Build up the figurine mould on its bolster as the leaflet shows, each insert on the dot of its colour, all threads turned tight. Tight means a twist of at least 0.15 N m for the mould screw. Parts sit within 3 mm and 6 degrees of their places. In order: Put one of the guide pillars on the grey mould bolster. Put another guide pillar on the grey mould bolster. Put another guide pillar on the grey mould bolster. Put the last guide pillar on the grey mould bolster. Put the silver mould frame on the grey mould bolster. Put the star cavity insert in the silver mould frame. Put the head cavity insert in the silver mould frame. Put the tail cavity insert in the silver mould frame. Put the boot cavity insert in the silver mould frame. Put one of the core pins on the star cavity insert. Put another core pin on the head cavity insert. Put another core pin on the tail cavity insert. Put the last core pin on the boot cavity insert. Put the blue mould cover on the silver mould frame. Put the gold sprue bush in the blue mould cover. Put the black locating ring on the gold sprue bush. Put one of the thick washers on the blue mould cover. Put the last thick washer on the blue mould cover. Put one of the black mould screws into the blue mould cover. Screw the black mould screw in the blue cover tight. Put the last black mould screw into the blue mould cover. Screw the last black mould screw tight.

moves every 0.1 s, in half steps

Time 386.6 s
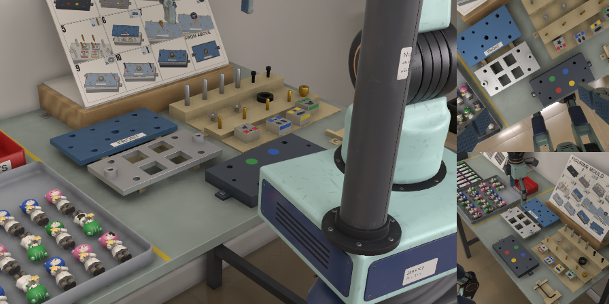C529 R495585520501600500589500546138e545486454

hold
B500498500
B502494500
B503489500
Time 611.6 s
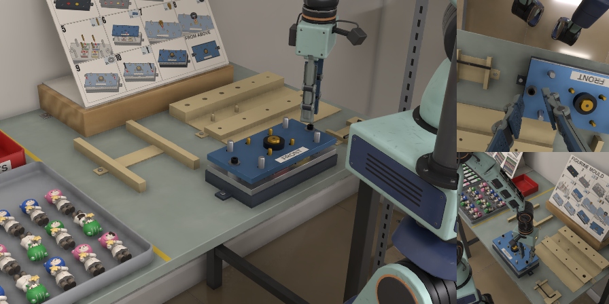C529 R544633534500600500467500406040e554493484

R469428485
R461426483
R458424480
R460428480
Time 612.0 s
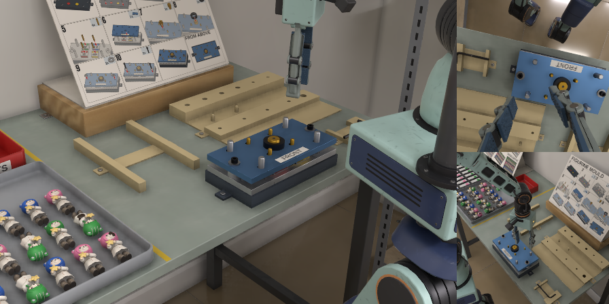C529 R536617530500600501467500406060e565488474

R463438483
R469456487498498500500
R481484492
R490506495
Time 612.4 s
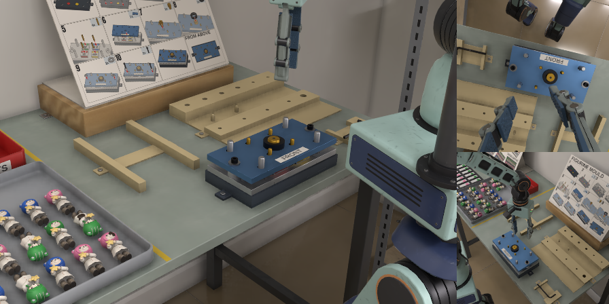C529 R531610528500600500467500406060e571486471

R496512498
hold
hold
hold
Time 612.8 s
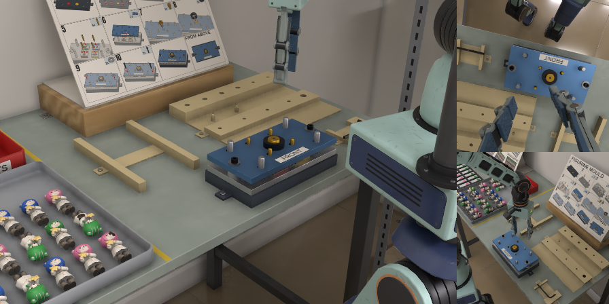C529 R531611528500600500467500405060e569486471

hold
hold
hold
hold
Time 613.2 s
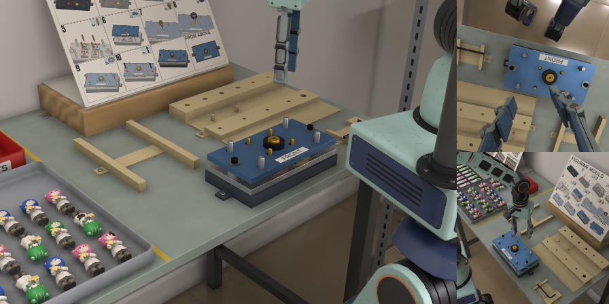C529 R531611528500600500467500405060e569486471

hold
hold
hold
hold
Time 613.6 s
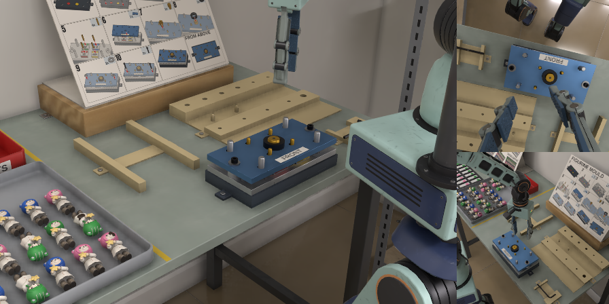C529 R531611528500600500467500405060e569486471

done
